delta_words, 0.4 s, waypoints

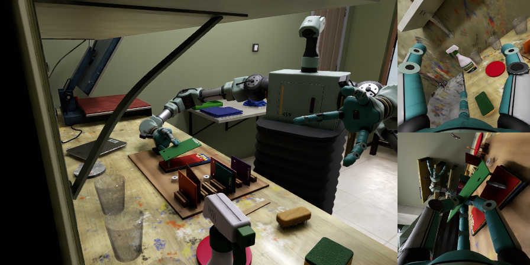R -91 365 915, 59 4 -81, 18 97 18, 0, tips 0 -9 146, 6 4 146, -5 4 146. L 278 158 513, -88 8 -47, -45 16 88, 142, tips 0 82 147, 71 -41 147, -71 -41 147. Base. Camera 445, 0 32 95, 100 1 0

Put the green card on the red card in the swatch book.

R down 3 tipaway 0 open 1t500513493i484490489m515491489 L right 0 tipaway 0 B500500500
